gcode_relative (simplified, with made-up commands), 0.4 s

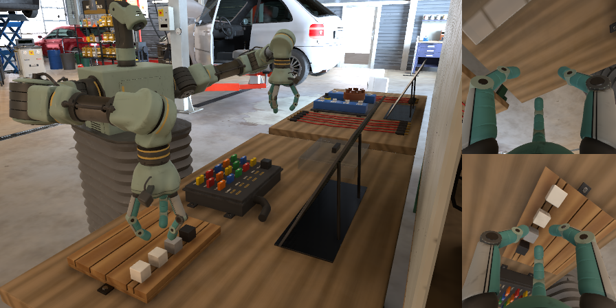R 610 -304 951, -1 0 -100, -97 -24 1, 39, tips 0 -28 146, 24 14 146, -24 13 147. L 360 441 1041, 0 0 -100, 24 -97 0, 71, tips 0 43 146, 37 -22 146, -37 -22 146. Base. Camera 1135 -645 1334, -65 68 -34, 72 69 -1

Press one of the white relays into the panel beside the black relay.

T1 G91 G1 X0.8 Y-5.4 Z-10.1 A0.2 B-0.3 C0.0 S39.7
T2 G91 G1 X0.0 Y0.0 Z0.0 A0.0 B0.0 C0.0 S71.2
